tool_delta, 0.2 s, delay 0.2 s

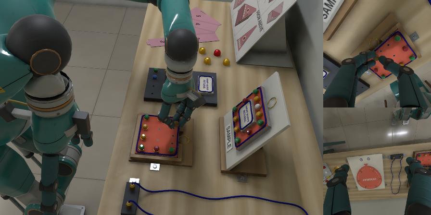R -132 480 364, 0 100 0, 15 0 99, 126, tips 0 -75 146, 12 74 147, -12 74 147. L 60 682 689, 0 100 1, -77 1 -63, 6, tips 0 12 145, 12 -11 147, -12 -10 147. Base. Camera 744, 2 68 74, 100 -3 0

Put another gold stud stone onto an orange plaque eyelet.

R500500500500500500500 L525531506500501500497t500498499i500501499m500501499
